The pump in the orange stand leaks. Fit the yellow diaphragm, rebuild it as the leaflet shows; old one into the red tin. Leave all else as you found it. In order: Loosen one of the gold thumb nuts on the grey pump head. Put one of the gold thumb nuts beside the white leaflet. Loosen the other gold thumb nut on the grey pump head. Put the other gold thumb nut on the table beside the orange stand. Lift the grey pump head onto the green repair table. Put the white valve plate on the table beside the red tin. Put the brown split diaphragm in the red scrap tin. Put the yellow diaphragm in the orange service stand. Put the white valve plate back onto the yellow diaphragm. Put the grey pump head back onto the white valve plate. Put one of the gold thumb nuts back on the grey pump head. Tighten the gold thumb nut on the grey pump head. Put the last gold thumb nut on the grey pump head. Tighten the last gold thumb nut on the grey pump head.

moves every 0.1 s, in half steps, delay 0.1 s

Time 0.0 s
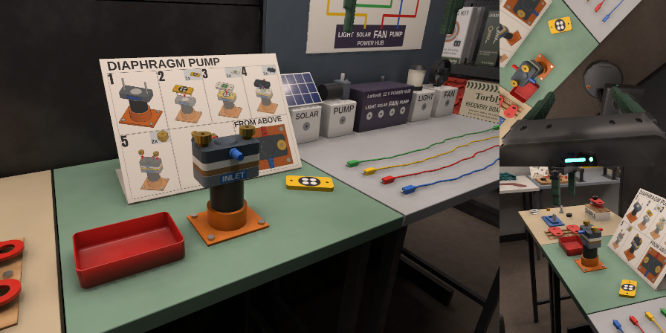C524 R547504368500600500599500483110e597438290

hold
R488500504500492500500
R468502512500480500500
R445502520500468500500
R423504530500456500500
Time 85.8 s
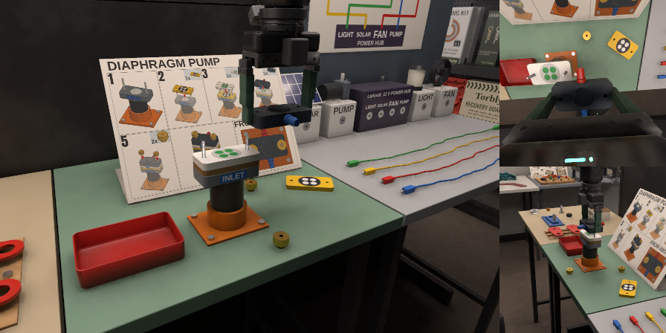C524 R514538384499600500586500551103e567446315

R569568509
R556580507
R543588505
R534588504
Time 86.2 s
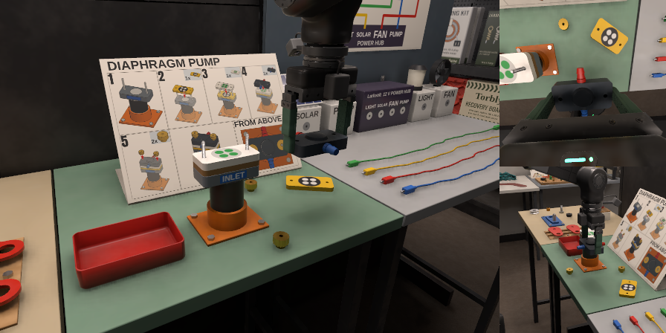C524 R530555386500600500586500551103e570447320

R528576502
R522562500
R513544499
R507530500
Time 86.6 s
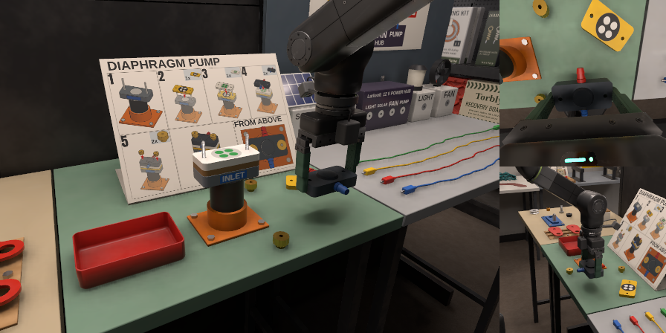C524 R535570387500600500586500551103e567450325

R503516499
R501508498
R501502498
hold
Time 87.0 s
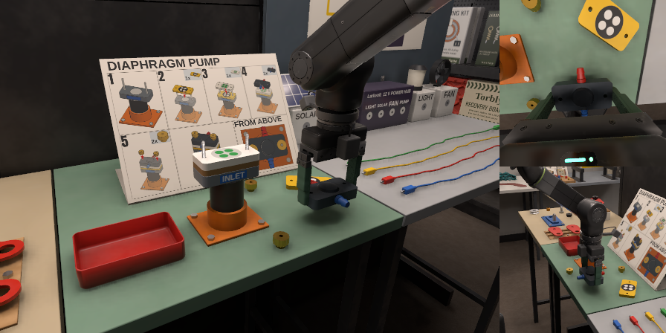C524 R536575387500600500586500551103e565452328

hold
R501518498
R501538498
R501540498
R501530498
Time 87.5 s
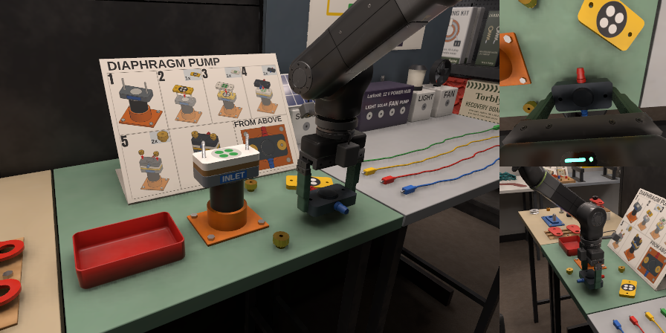C524 R536579387500600500586500551103e563453330

R501520498
R501512498
R501504498
hold
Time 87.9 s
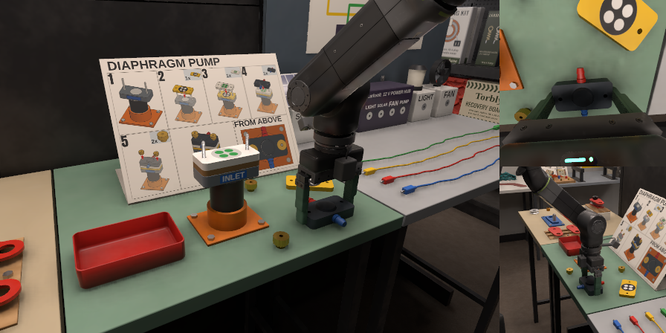C524 R536585387500600500586500551103e561456333

hold
R501500498500500500510
hold
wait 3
R503498499
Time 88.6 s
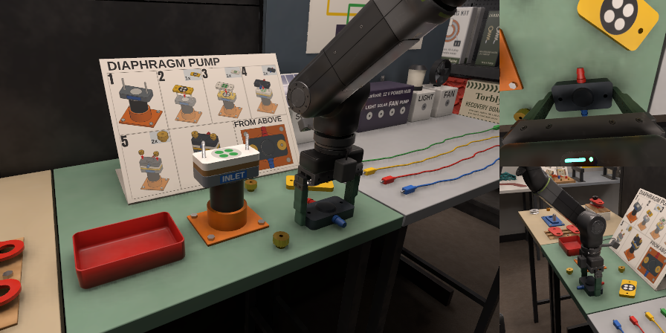C524 R536585387500600500586500551110e561456333

hold
hold
hold
R501478498
R498454499
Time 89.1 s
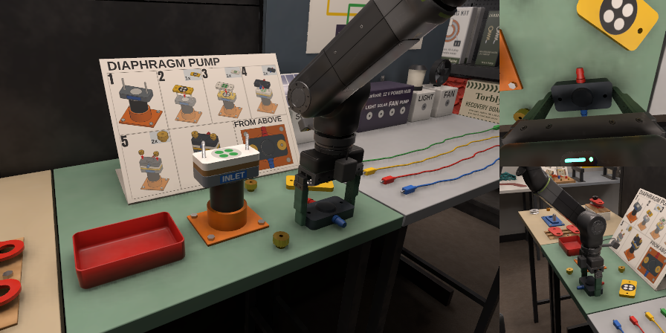C524 R536585387500600500586500551110e561456333

R492430497
R486416495
R479406495
R475404495
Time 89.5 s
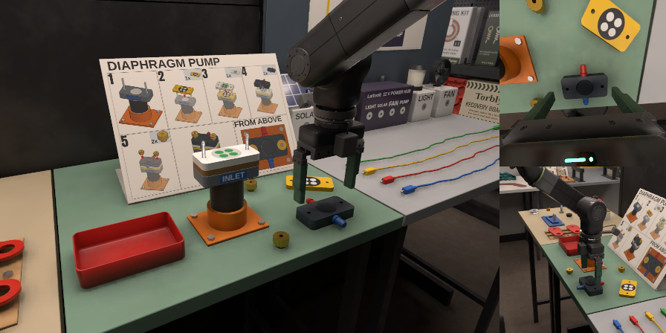C524 R534571387500600500586500551110e566450326

R470404494500500500500
R466406493
R452412491
R439424489
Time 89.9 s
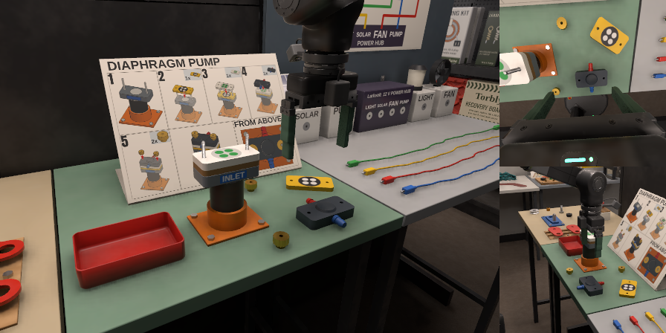C524 R527550386500600500586500550110e570446317

R423442488
R413462486
R405482486
R405498486
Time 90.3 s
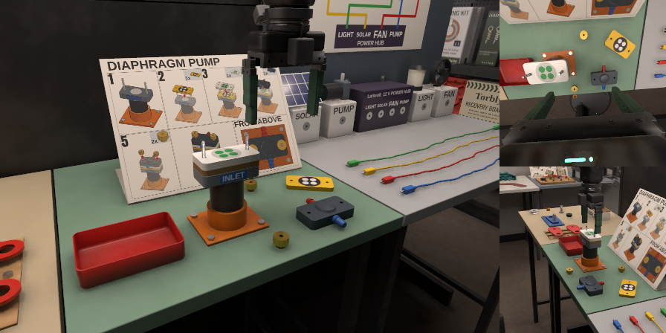C524 R511537383500600500586500551110e566447315

R414514487
R430528488
R461546493
R490556498
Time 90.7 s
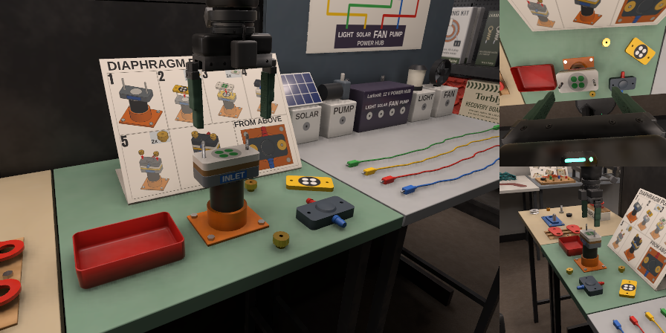C524 R491539381501600500586499550110e554453318

R503552499
R503540499
R503532499
R503524499
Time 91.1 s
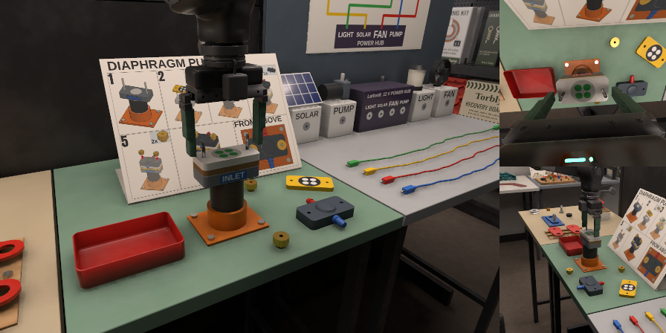C524 R490551380500600500586500550110e550455320

R503512499
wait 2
R501498498500500500460
R501500498500500500460
R503500499500500500460
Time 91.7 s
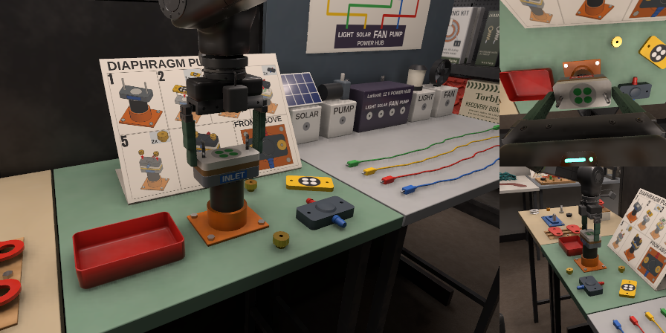C524 R490554380500600500586500551110e549456321

hold
hold
hold
hold
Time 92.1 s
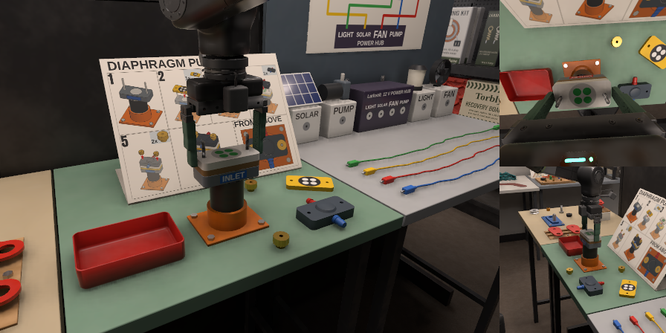C524 R490554380500600500586500550109e549456321

R501498498500500500460
R501498498500500500490
R501498498502500501490
R503498499502500501490
R503498499500500500500
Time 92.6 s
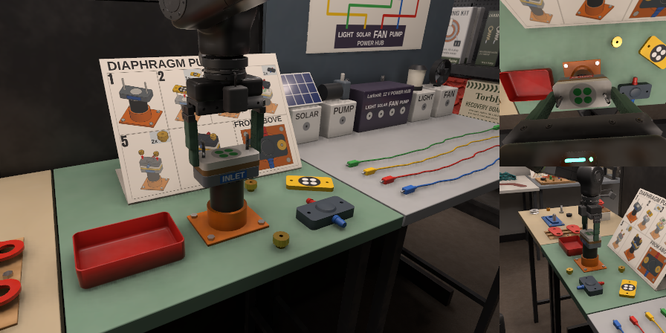C524 R490554380500600501586500550103e549456321

hold
hold
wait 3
R501480498
R501462498
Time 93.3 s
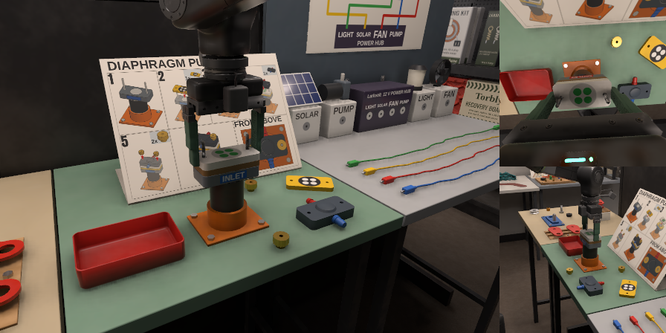C524 R490554380500600500586500550103e549456321

R501452498
R503452499
R503458499
R503470499
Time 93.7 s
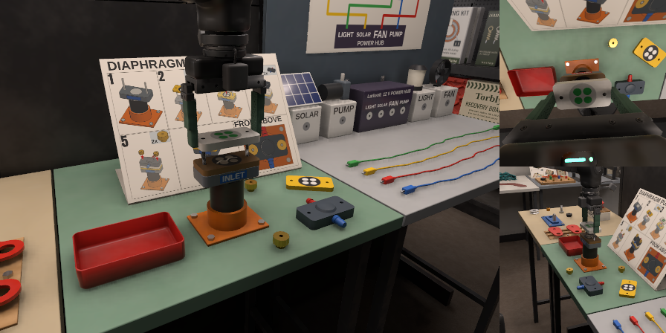C524 R490545380500600500586500550103e552454319

R500482500
hold
hold
hold
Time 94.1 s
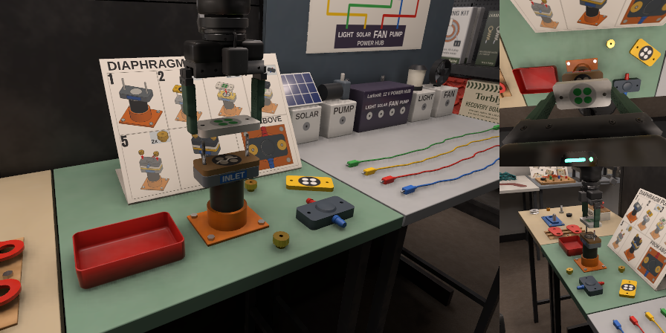C524 R490541380500600500586500550103e553453318

R499486484
R494476467
R488482440
R483500420
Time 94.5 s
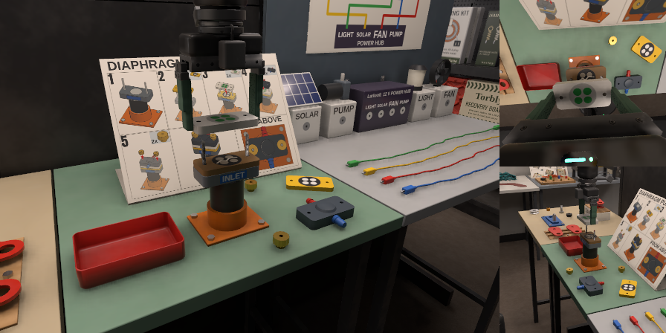C524 R489538375500600501586500550103e554452316

R480528416
R483554423
R486574437
R489582446
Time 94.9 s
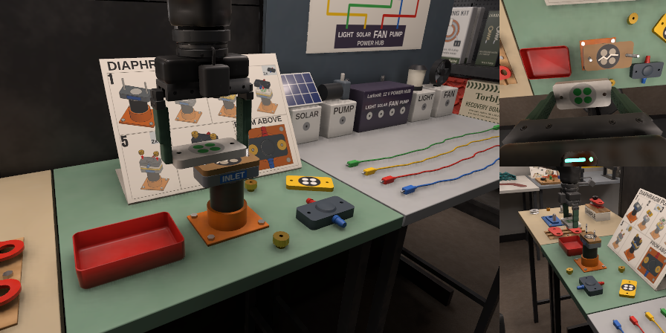C524 R484546358500600501586499550103e554450309

R490586454
R493584461
R494574467
R497562473
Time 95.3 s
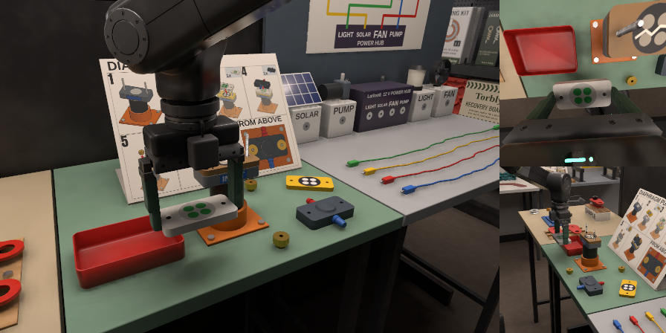C524 R482565348500600500586499550103e547453307

R499544484
R500530493
R501518498
R502508501
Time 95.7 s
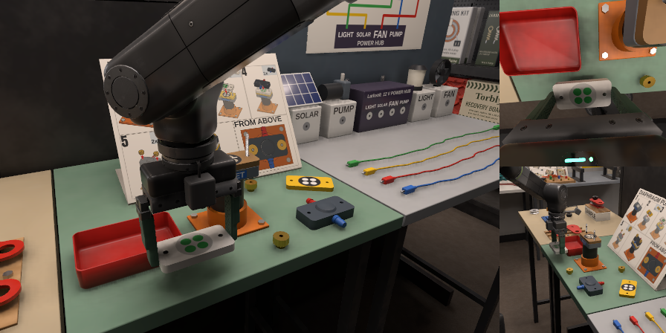C524 R481575345500600500586500551103e541457307

R502502501
hold
R503498499
hold
R502502501
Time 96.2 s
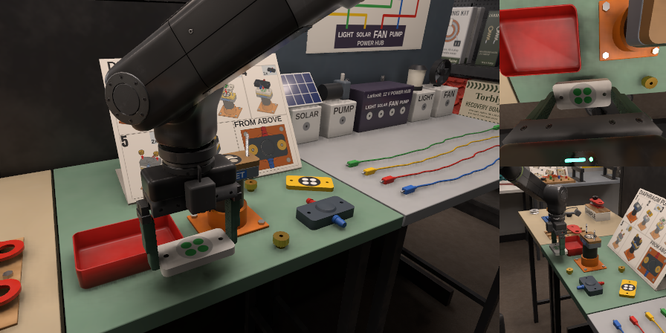C524 R481575345500600500586500551103e541457307

R502518501
R502536501
R503538499
R503532499
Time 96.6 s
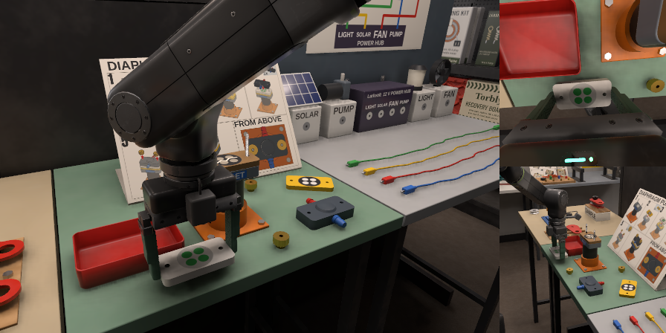C524 R481581345500600500586500551103e539459308

R503520499
R502512501
R503506499
hold
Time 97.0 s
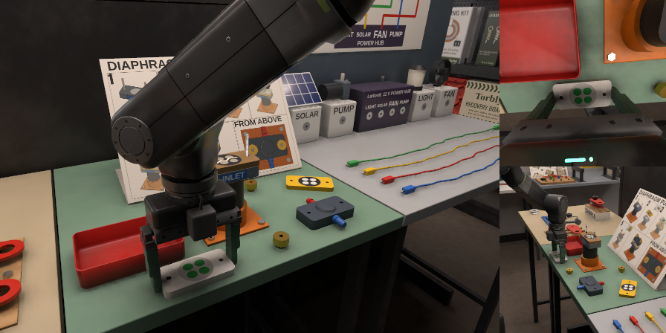C524 R481585345500600500586500551103e536461309

hold
hold
R502500501500500500510
hold
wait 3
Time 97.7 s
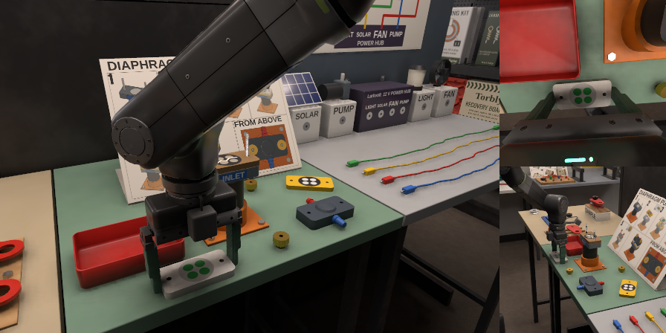C524 R481585345500600500586500551110e536461309

hold
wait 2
R502476501
R502452504
R506434519
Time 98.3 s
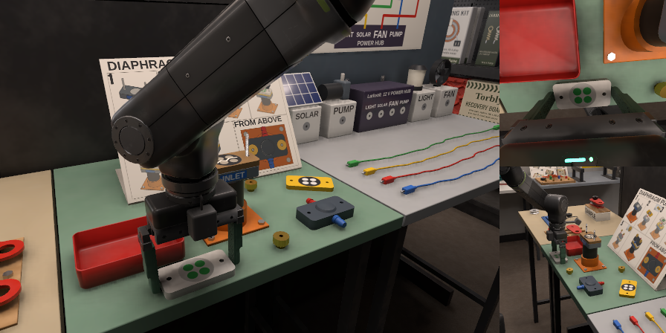C524 R481584345500600500586500551110e537460309

R512424535
R513414545
R515412549
R515412549
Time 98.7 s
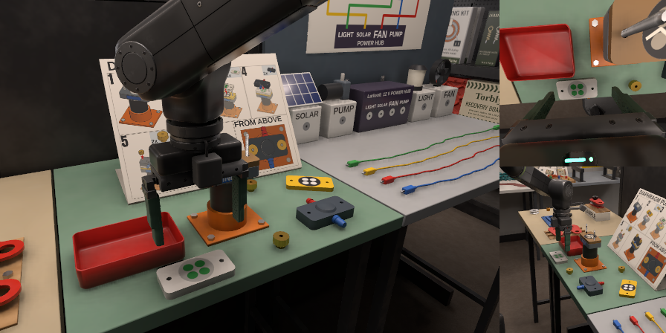C524 R483567352500600500586500550110e545455309

R514412551
R514412551
R515414552
R519428564
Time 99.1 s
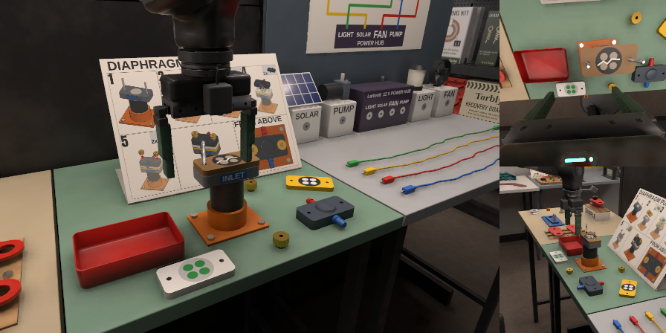C524 R486548363500600500586500550110e553451311

R520452572
R517498563
R513536545
R508556523
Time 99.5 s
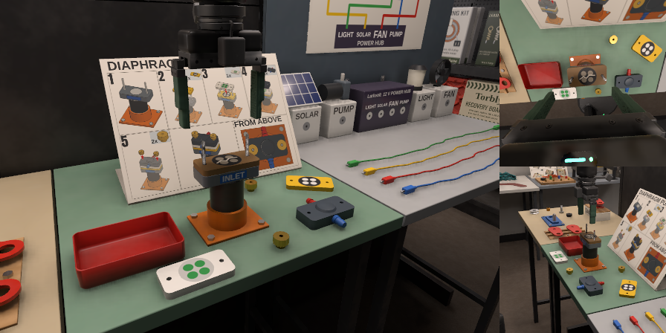C524 R489538377500600500586500550110e554452317

R505560506
R501552498
R501544498
R501534498
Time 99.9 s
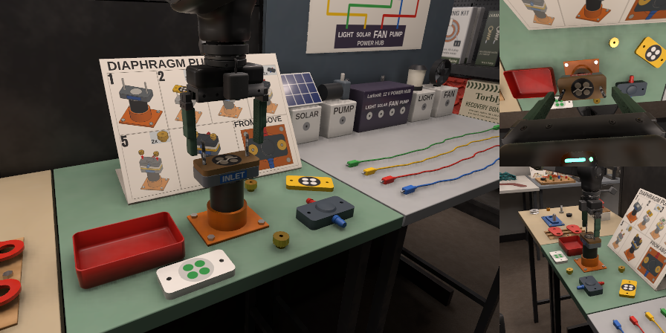C524 R490551381500600500586500550110e550455320

R503524499
R501512498
hold
hold
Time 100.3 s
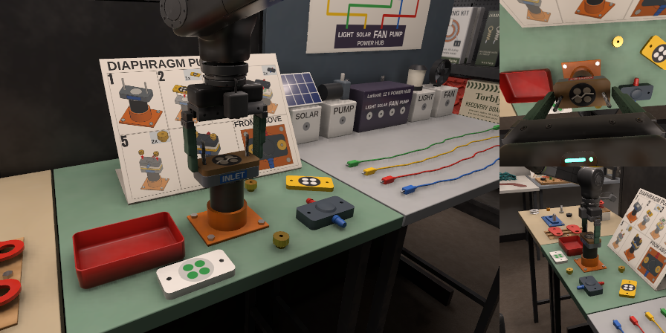C524 R490557381500600500586500550110e549457321

R503498499500500500460
R503498499500500500460
R503498499500500500460
R503498499500500500490
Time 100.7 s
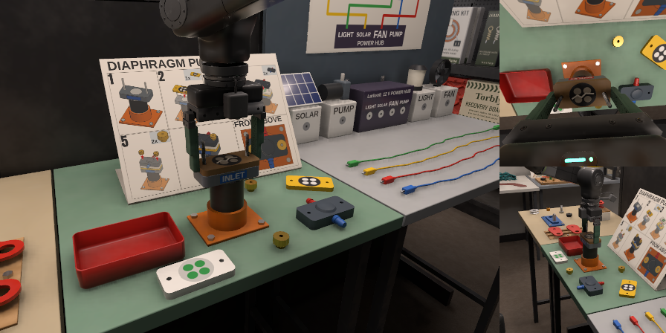C524 R490557380500600500586500550103e549457321

R501498498500500500490
R501498498500500500490
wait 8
R502484501
R502468501
R503458499
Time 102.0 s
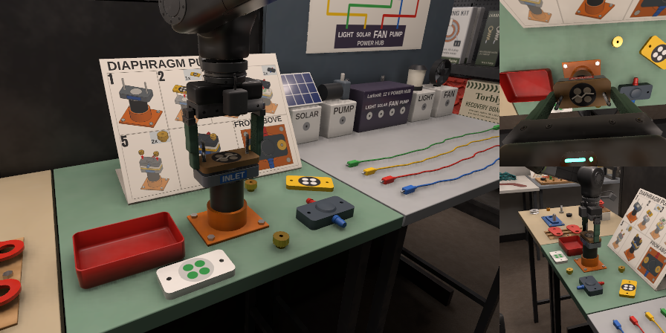C524 R490554381500600500586500551103e549456321

R501458498
R501456498
R503458499
R503466499
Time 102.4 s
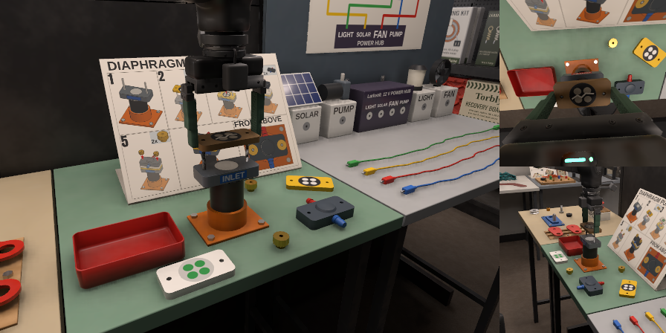C524 R490545380500600500586500550103e551454319

R501476498
R501486498
hold
hold
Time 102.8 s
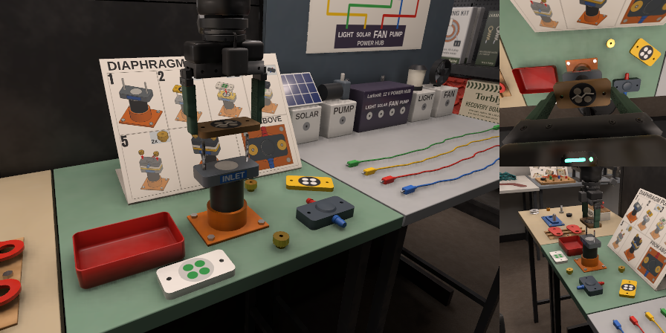C524 R490541380500600500586500550103e553453318

hold
R486494488
R468488476
R450484463
R439484455499502502500
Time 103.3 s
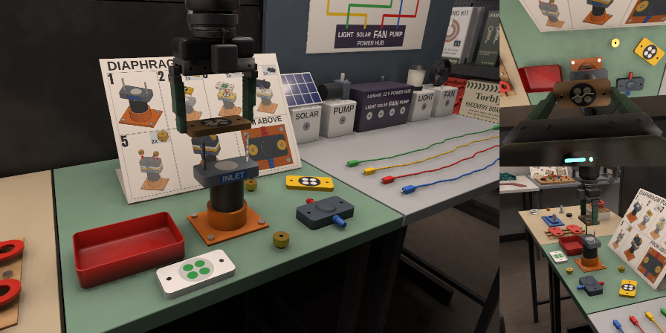C524 R485539377500600500586500550103e551454318

R428488450
R425496446
R430520449
R439544455
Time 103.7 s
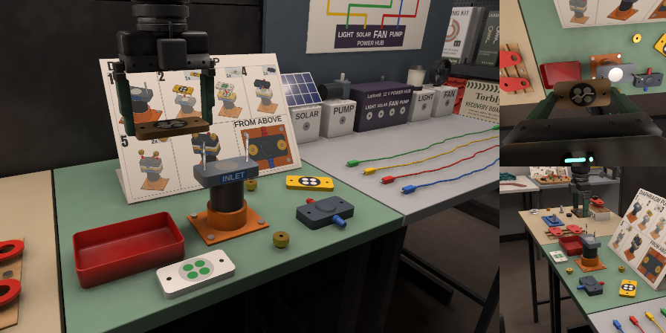C524 R469538366500600500587500550103e544457314

R451566466500502500500
R462578474
R470582480
R476578481
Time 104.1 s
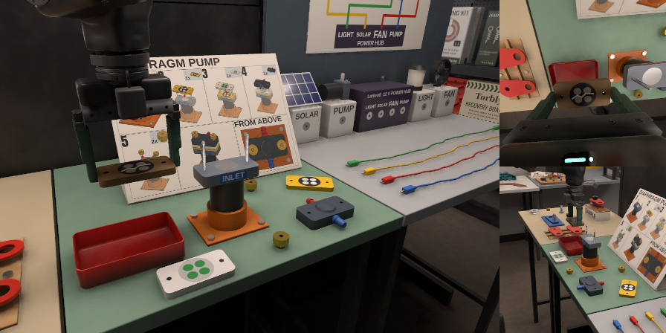C524 R458554359501600500587500549103e534463313

R483570486
R488558489
R493540495
R501528498
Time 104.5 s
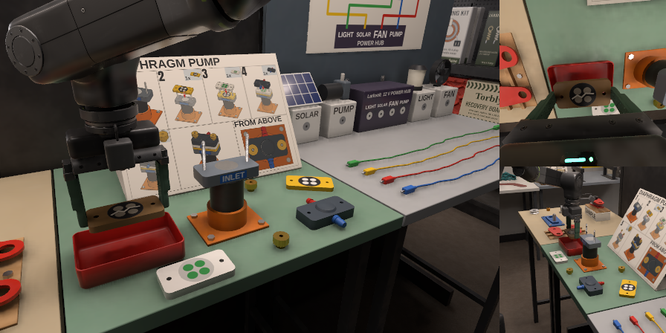C524 R454568356500600500587500549103e527469313

R503516499
R503506499
hold
R502500501
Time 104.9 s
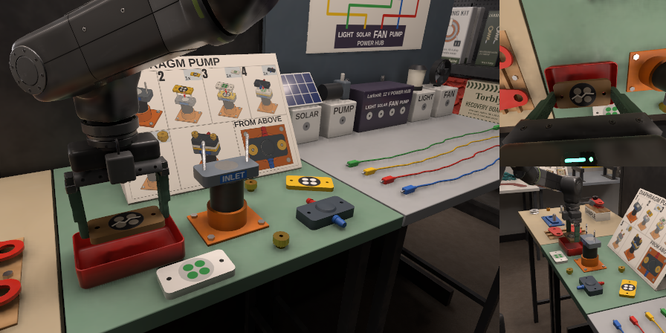C524 R454572356500600500587500549103e526471313

hold
hold
R500512500
R500528500
R500538500
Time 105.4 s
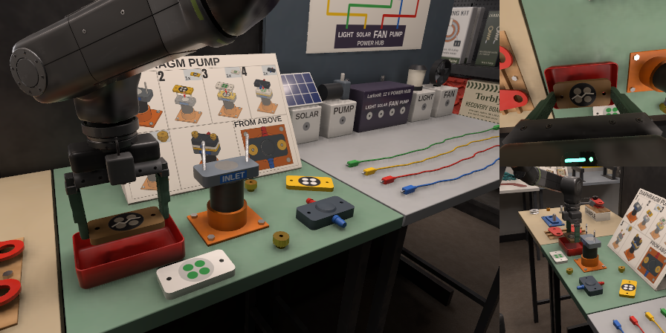C524 R454573356500600500587500549103e525472314

R502538501
R502534501
R503526499
R503516499
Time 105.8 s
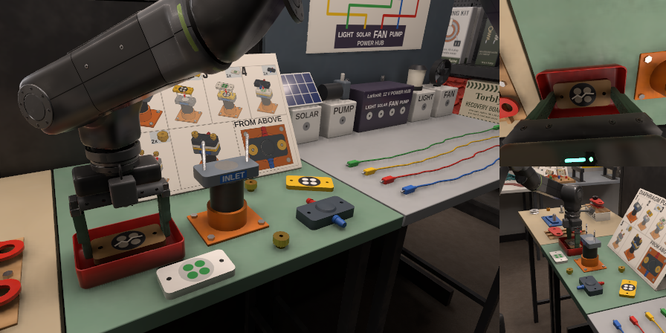C524 R454581356500600500587500549103e522475315

R503510499
hold
hold
hold
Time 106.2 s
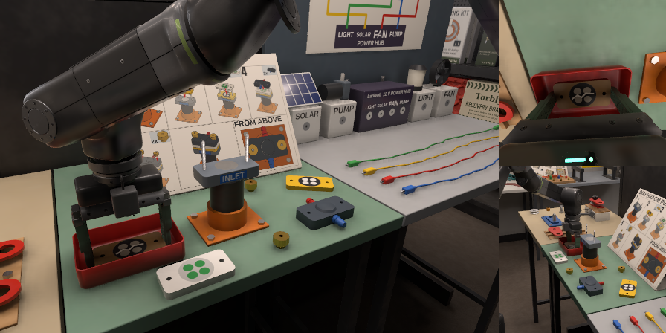C524 R454584356500600500587500549103e521476315

R502498501502500501510
hold
hold
hold
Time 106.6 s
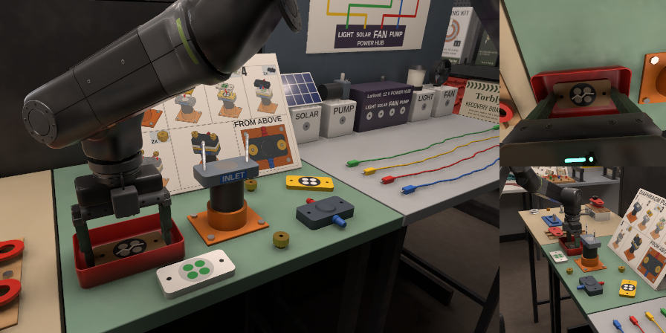C524 R454584356500600501587500549109e521476315

hold
hold
hold
R501500498
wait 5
R503498502
hold
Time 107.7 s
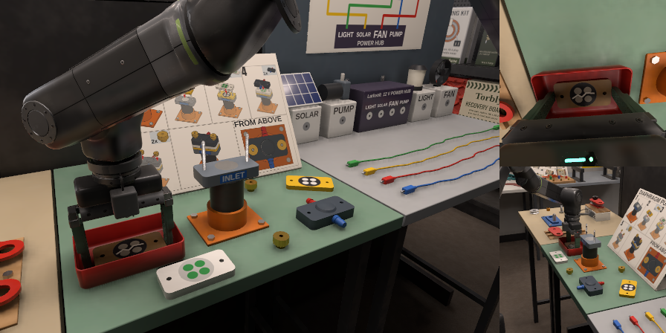C524 R454584356500600501587500549110e521476315

hold
hold
R500476500
R502450501
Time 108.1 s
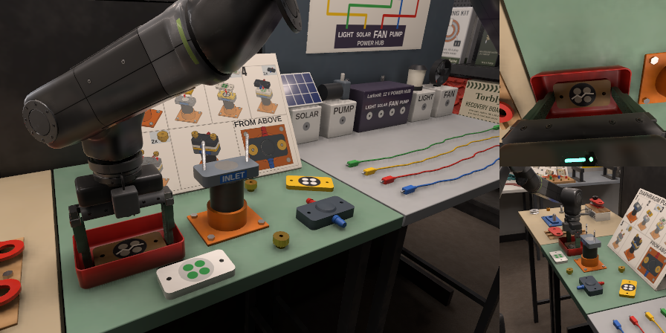C524 R454584356500600500587500549110e521476315

R503424499499504502500
R503408499500506500500
R503396499500508500500
R503394499498510499500
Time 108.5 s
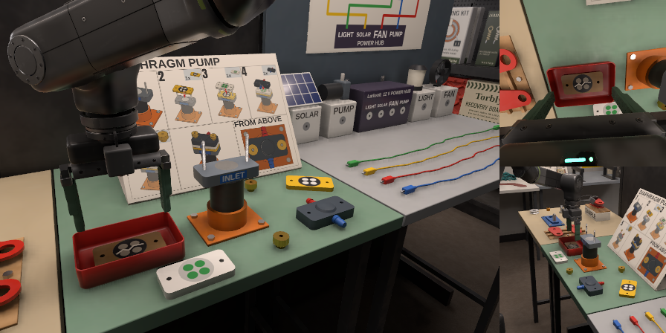C524 R454566356500600501589500546110e526470313

R512394508498512499500
R522400518500514500500
R543416532500516500500
R562436548500516500500
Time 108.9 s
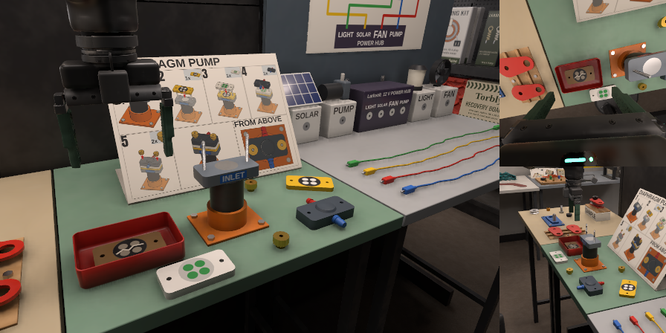C524 R457544359500600500593500537110e534463312

R576460560500514500500
R584480565500514500500
R584492568500514500500
R585498566500512500500
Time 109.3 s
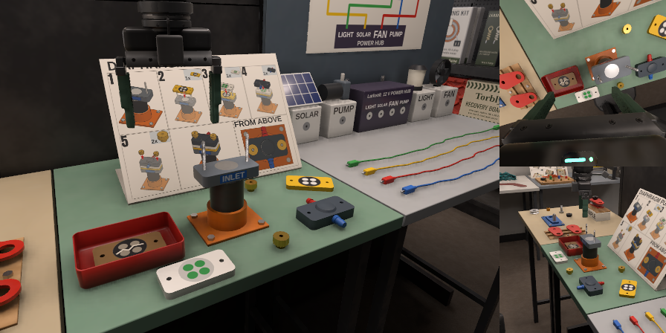C524 R474536372499600500596501526110e544457315

R584506565500512500500
R584514565501512498500
R582524564501512498500
R580532563500512500500
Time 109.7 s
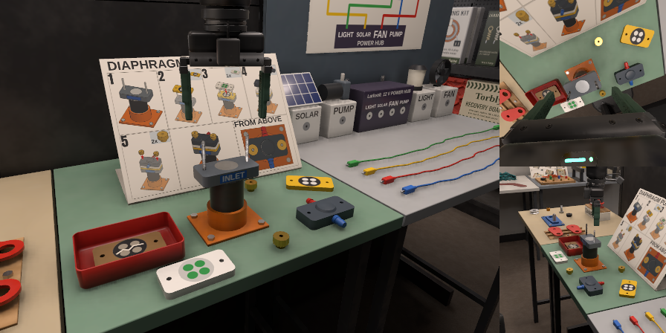C524 R492539387500600500599500517110e552454321

R577540561500512500500
R574550558501512498500
R572558555501512498500
R570562551500512500500
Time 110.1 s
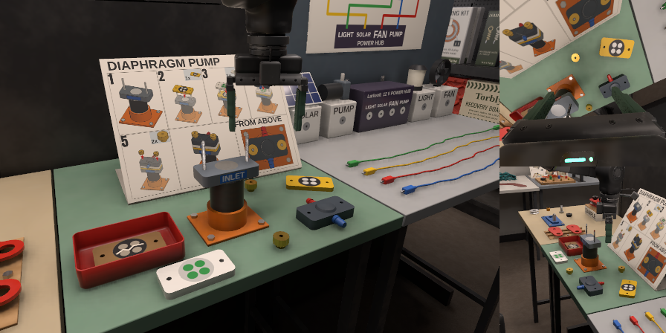C524 R510551402500600500600500507110e557456330

R565564550500512500500
R565566550501512498500
R563566549503512499500
R561564545502512501500
